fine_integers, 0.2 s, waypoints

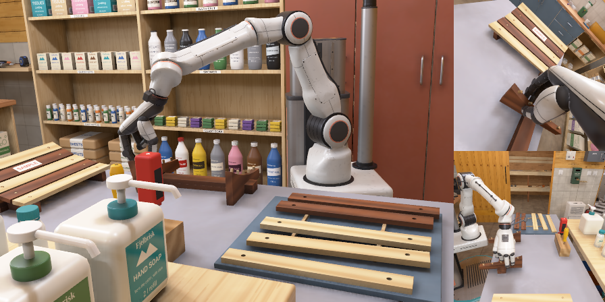R 249 -587 79, 5 17 -98, -33 -93 -18, 14, tips 21 48 176, 33 83 178, 9 83 178, -14 61 79, -31 60 72. Base. Camera 1628 -312 483, -96 -2 -26, -1 100 -4
24889,-58651,7852,-29229,5047,-365,1395,2100,4809,17612,3315,8332,17777,870,8335,17799,-1421,6073,7913,-3127,5967,7247,0,0,0

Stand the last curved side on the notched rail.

25137,-58187,7894,-30243,5355,-130,47,2240,7424,16704,3088,7025,17318,790,6951,17167,-1471,6051,7908,-3072,5959,7261,0,8,-2
